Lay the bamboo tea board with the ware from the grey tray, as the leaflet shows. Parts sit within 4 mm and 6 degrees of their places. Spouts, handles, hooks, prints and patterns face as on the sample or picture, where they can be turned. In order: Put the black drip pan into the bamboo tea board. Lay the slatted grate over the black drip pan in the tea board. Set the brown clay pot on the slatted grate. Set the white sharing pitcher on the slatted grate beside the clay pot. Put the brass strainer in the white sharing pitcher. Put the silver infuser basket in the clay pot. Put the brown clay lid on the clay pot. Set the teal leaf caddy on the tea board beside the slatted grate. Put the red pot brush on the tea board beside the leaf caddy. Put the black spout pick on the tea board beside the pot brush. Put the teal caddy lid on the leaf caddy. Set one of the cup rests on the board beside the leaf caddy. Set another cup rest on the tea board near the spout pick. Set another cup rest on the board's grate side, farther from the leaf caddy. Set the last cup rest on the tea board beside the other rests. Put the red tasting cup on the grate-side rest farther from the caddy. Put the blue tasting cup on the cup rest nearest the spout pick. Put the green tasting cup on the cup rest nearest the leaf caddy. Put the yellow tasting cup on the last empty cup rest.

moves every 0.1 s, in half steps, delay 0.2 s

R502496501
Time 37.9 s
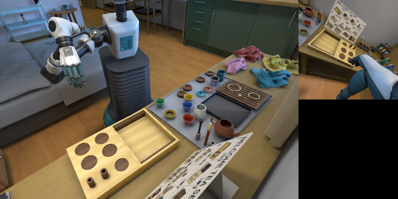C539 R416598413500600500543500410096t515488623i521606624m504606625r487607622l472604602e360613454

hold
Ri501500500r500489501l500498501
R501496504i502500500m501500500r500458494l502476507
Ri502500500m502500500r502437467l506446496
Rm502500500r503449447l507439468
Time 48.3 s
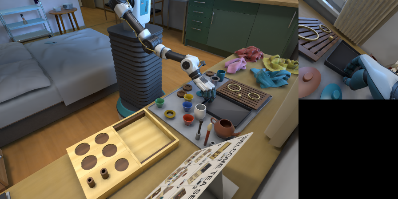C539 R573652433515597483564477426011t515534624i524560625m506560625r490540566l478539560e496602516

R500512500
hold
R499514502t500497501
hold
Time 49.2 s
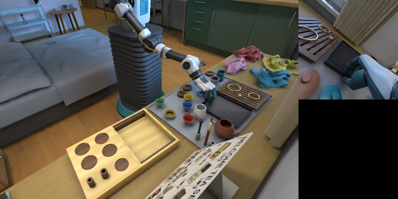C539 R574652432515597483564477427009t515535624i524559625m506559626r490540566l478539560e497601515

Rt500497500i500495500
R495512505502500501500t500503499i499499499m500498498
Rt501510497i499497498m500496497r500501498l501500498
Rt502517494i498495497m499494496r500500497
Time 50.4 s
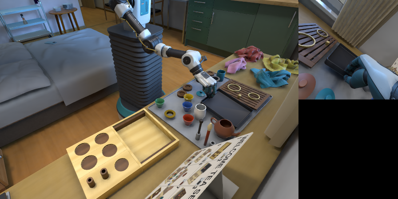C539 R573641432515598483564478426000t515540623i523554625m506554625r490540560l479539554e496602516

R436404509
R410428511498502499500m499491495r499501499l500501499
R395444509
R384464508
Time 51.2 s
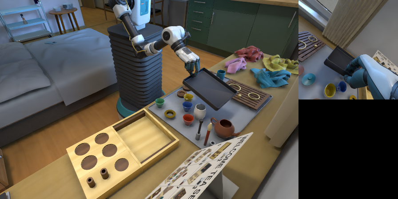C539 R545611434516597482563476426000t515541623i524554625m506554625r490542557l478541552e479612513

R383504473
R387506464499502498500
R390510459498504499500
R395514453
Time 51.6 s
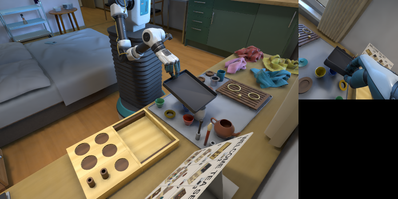C539 R521611430516597481561475425000t515541623i524554625m506554625r490542556l478542551e451614504

R399516446
R403520439499502498500
R406522434
R411524428498502499500
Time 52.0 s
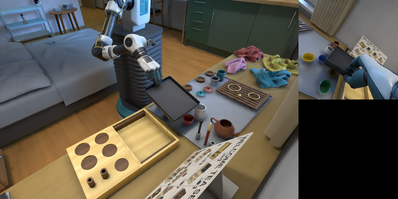C539 R499615420516597480560474424000t515541623i524554625m506554625r490542556l478542551e417600496

R414524423496502499500
R421528421
R428532424498502499500
R447532440498502499500
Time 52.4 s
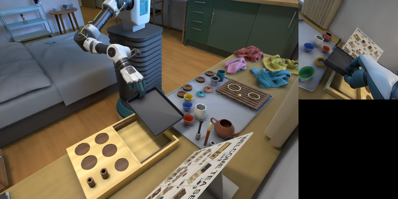C539 R481620405517596479559473424000t515541623i524554625m506554625r490542556l478542551e401582492

R467526461
R485514481
hold
hold
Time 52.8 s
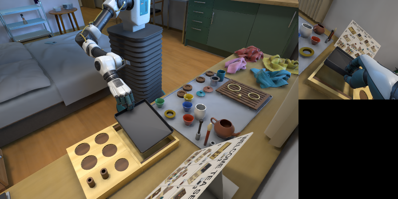C539 R469627392517596478558472423000t515541623i524554625m506554625r490542556l478542551e405584490

hold
hold
hold
R502494506
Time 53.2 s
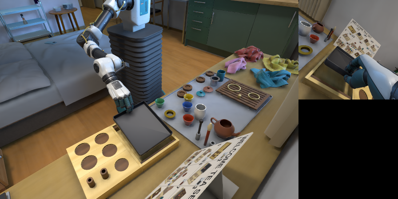C539 R469628391517596478558472423000t515541623i524554625m506554625r490542556l478542551e406585490

hold
hold
hold
R499506502497504497500
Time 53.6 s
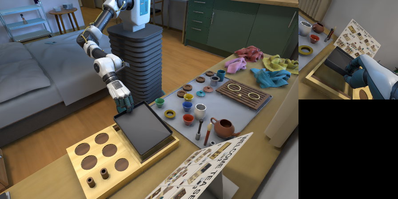C539 R469628391517596478558472423000t515541623i524554625m506554625r490542556l478542551e406585490

R499520502495506495500
R499542504t502512496i498491496r500501499
R499554504
R501550502
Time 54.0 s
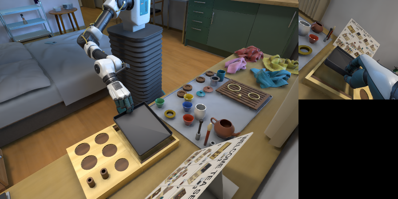C539 R469630391518595476556470423000t515541623i524554625m506554625r490542556l478542551e406587491

R501536502500500500500
R502522499511500510500
R503518497524500519500
R507512494531500523500
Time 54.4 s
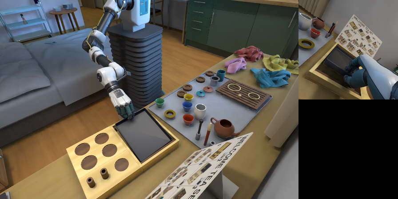C539 R469641391518595476555470423000t515540623i524554625m506554625r490543556l478542551e411594494

R507512494533500524500
R507510494531500523500t502514495i498493497m500493497
R507506496528500521500
R505506497524500519500
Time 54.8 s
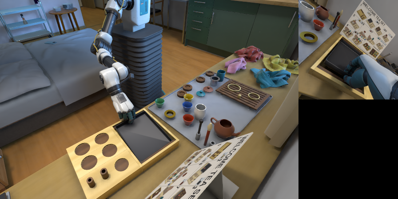C539 R469645390504600495558493419000t515539624i524552624m506553624r490543556l478542551e426596488

R504506499519500516500
Ri499496498m499496498
R501504504
hold
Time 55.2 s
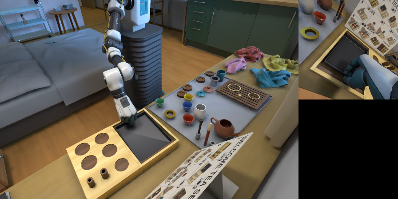C539 R469646390492599511558514420000t515538624i523551624m506551624r490543556l478542551e443590481

Rt502517494i499496499m500497498
hold
hold
R498504509
R499504511
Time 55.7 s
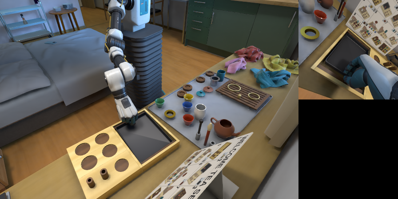C539 R470646390490599513558516420000t515539624i523552624m506552624r490543556l478542551e445589481

hold
hold
hold
hold
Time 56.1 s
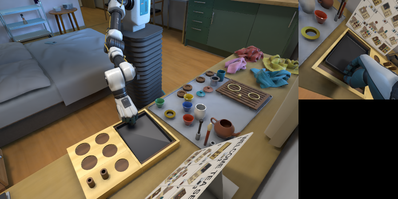C539 R470646390490599513558516420000t515539624i523552624m506553625r490543556l478542551e444590481

R497504505502502501500t501508497i499498499m500497499
Rt500499500i500501500m500499500
Rt500498500i500502500m500502500
Rt500497500i500503500m500503500
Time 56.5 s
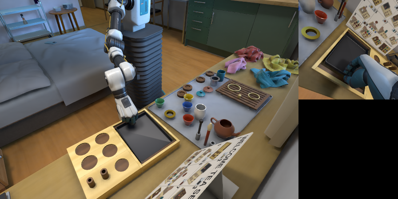C539 R470646390490599513557516420000t515539624i523552624m506553625r490543556l478542551e445590481

Rm500503500
hold
hold
hold
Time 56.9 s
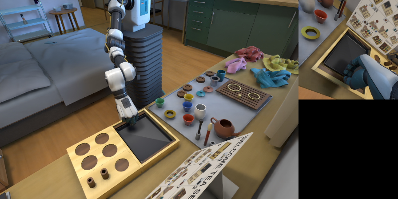C539 R470646390490598514557517420004t514537624i523555624m506556625r490543556l478542551e445589481

R497494505
R500478506t501498501
R509466510498506501500t501499500m500501500r500500501
R524466521498518501500i501501500r500499502l500499501
R541474531498530501500i501502501m500501500r500498506l501498505
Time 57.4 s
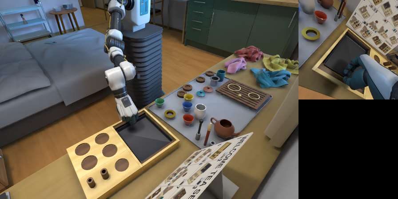C539 R470644391490598514557517420006t515535624i523555624m506556625r490543556l478542551e444590481

R553482538499536498500m500501500r500499504l500498504
R560488540499540498500i500502501r500499506l501498504
R560492540500542500500r500499505l501498503
R562494539501542502500t500500501r500499505l501499503
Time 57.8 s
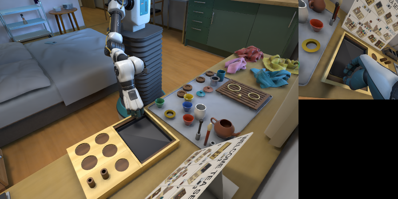C539 R479640396493599515539516409007t515535624i524557625m506558625r490541561l478540555e443596485

R563494541500542500500r500500502
R563494541500542500500r500500501
R560496540500542500500l500501501
R562496539500540500500
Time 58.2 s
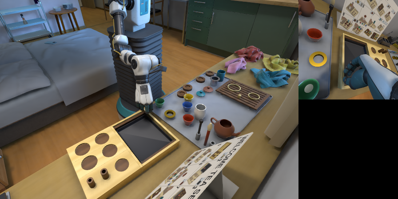C539 R492639404498599516511516402008t515535625i524558626m506558625r490540565l479538558e452602490

R560498540500540500500
R563498541500542500500l500500501
R563498541501542502500
R563498541501540502500
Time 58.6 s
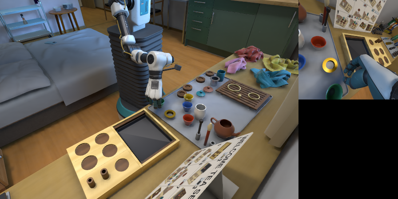C539 R505639412503599516482516403008t515535625i524558626m506558625r490540566l479539559e465604496

R560498540500540500500
R560498540500542500500
R561498542500542500500
R563498541498540501500
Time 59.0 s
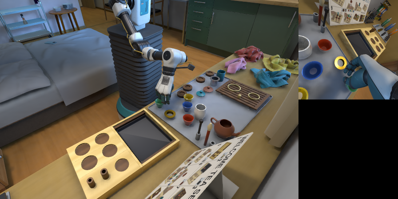C539 R517640419507599515455516412008t515535625i524558626m506558625r490540566l479539560e480602501

R560498540498540501500
R553496536500536500500
R541494529500528500500
R524494519500516500500
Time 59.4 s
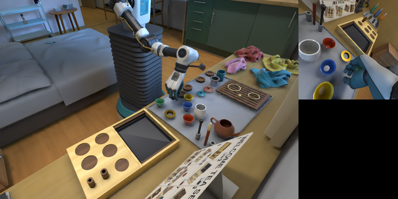C539 R530640427510599512432516428008t515535625i524558626m506558625r490540566l479539560e492596504

R509496510500508500500
R501496504
hold
hold
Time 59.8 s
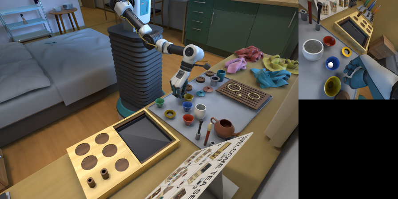C539 R534640430511599511425516436008t515535625i524558626m506558625r490540566l479539560e498591505

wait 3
R499498502
hold
hold
R499496502
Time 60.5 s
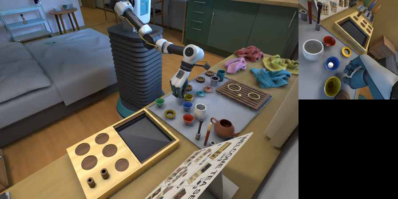C539 R535640430512599511425516436008t515535625i524558626m506558625r490540566l479539560e498591505

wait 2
B504503500
B510509500
B517516500
B524522500
B531527501
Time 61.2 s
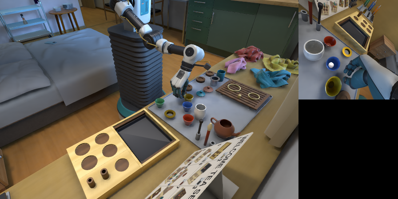C539 R536640429512599511425516436008t515535625i524558626m506558625r490540566l479539560e501591505

B536532501
B540536500
B543538500
B545540501
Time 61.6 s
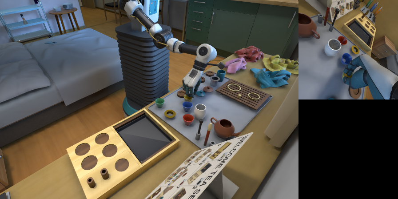C539 R554640430512599511425516436008t515535625i524558626m506558625r490540566l479539560e518591506

R499496502 B545541501
B545541500
B544539500
B541536501
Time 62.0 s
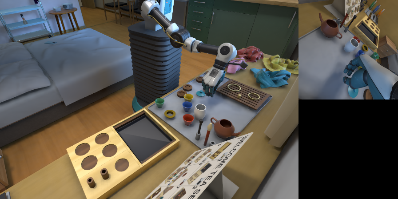C539 R579640431511599511425516436008t515535625i524558626m506558625r490540566l479539560e543591506

B536533501
B531528500
B526523500
B520518500
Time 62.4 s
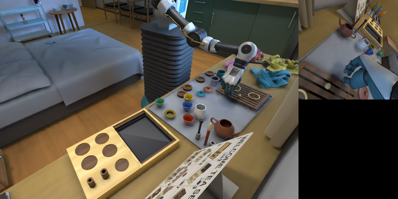C539 R604640432511599511425516436008t515535625i524558626m506558625r490540566l479539560e566591507

B513512500
hold
hold
hold
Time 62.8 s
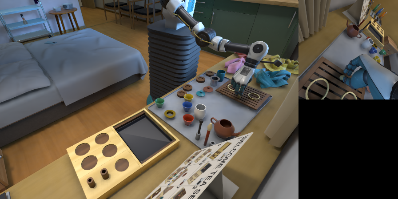C539 R616640432511599511425516436008t515535625i524558626m506558625r490540566l479539560e578592508

hold
hold
hold
hold
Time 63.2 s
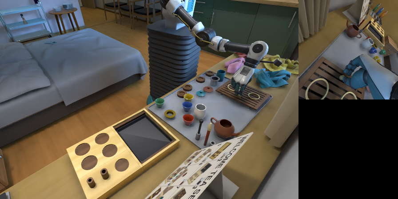C539 R615640432512599511425516436008t515535625i524558626m506558625r490540566l479539560e578591508

hold
hold
R498506507t500496500i500504500m500505501
R499514511498498499500t500492500i500509500m500509501
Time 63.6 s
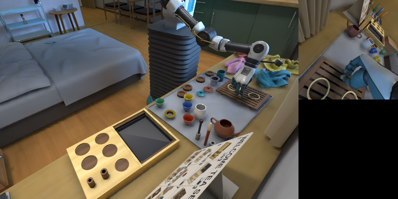C539 R616640432511599511425516436008t515535625i524558626m506558625r490540566l479539560e579591508

R499514511i500508500m500508500
R500506506
R499510502
R499518502
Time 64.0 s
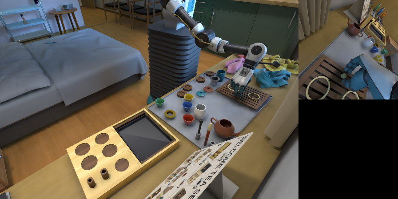C539 R615643434512599510426516435023t515528625i524566626m506566625r490540566l479539560e578594509

R499520502
R499514502500500500500
hold
hold
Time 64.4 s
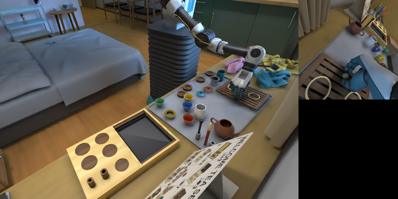C539 R615647434512599510426516435024t515528625i524567625m507567625r490540566l479539560e578594509

hold
R502504506
R503506505502498501500
Ri501502500
Ri501503501
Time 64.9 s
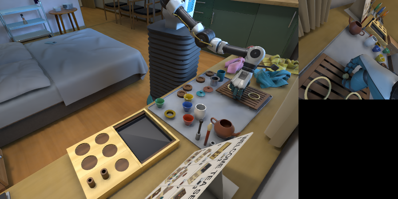C539 R615647433512599510426515435023t515528625i523565625m507567625r490540566l479539560e578593509

hold
hold
Rt500506500i500498501m500496501
Ri500497501
Rt500506499i500496500m500495500
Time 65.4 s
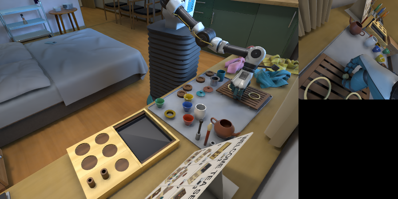C539 R616647433511599510426515434023t515527625i524565625m506566625r490540566l479539560e579592509

Rt500502499i500495500m500494500
Ri500495500m500494500
Ri500496500m500495500
Ri500495500m500494499
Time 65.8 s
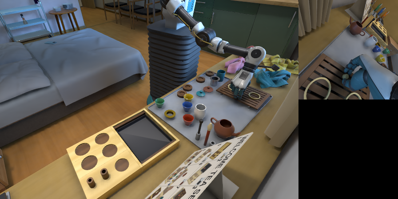C539 R616647433511599510426515434016t515529625i523560625m506561625r490540566l479539560e579592509

Ri500496500m500494499
Ri500496500m500495500
Rt501505499i500499500m500501500
Rt501512497i500499499m499499498r500500499l500500499
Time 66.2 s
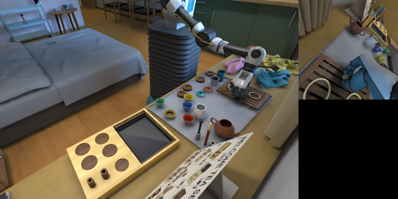C539 R616647434511599510426515434011t515527625i523554625m507553625r490540566l479539560e579592509

Rt502519495i499496498m499496497r500500497l501500497
Rt502520494i498494497m499493497
Ri498492497r500500497l501501497
R497490505r500500497l501500497
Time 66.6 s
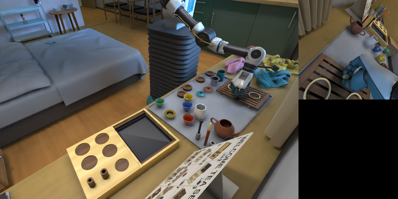C539 R616647434511599511426516434009t515529624i524554625m506552624r490540565l479539559e579593509

R497472505i498491497l500500498
R497440503500498500500i498490496r500500497l500500498
R492408502499490498500
R484400500499480498500r500501497l500501498
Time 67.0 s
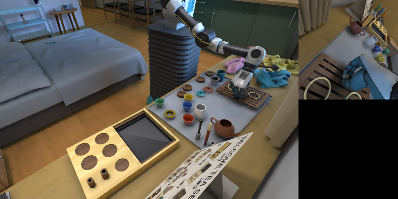C539 R615646434511599511426516434007t515531624i524555625m505552625r491540561l479539555e578593509

R473416501500468500500
R471438499502462499500
R469456500502458499500r499501498l500501499
R468466498502458499500
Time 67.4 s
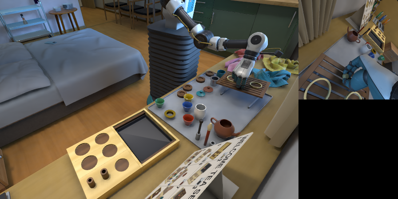C539 R613629434510599512435516425007t515531624i524554625m505551624r491541558l479540553e576596509

R469474500502458499500
R469478500502458499500r500502499l500501499
R469482502502458499500
R469484500502458499500
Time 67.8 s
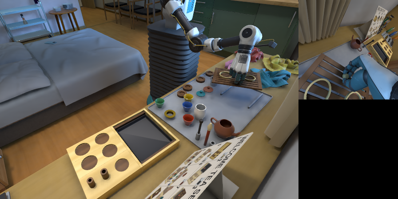C539 R606622433507599515460517410007t515531624i524554625m505551624r490541556l478541552e568601508

R469486500501460498500
R469488500501460498500
R469490502502458499500
R469492500500458500500
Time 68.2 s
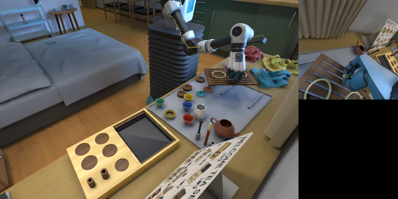C539 R600620433502598518488518402007t514531624i524554625m505551624r490543556l478542551e560605506

R469492500500458500500
R469494502502460499500
R469494502502458501500
R469496502502458501500
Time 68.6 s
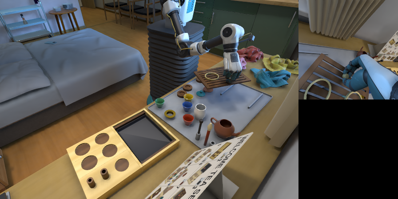C539 R594619432498598518513518402007t514531624i524554625m505551624r490543556l478542551e549608503

R469496500502458499500
R469496500502460499500
R469498502502460499500
R469498502500458500500
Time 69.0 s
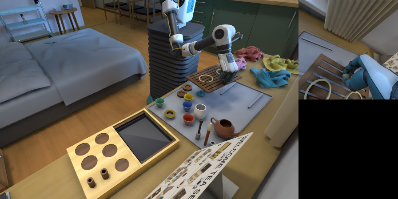C539 R587619432492598517544519412007t514531624i524554625m505551624r490543556l478542551e536607498

R469500502500458500500t502517495i497490496
R469500502501458502500
R469500502502460501500
R469500502502460501500
